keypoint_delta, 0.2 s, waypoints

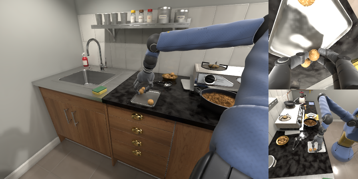R 53 385 766, -16 94 31, -97 -9 -21, 27, tips 0 -25 177, 15 25 178, -15 24 178. Base. Head -43 26. Camera 421, 0 44 90, 100 0 0

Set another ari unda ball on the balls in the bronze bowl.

R498467502494500495522503506t500509497i500494498m500492498 B500500500 E501501
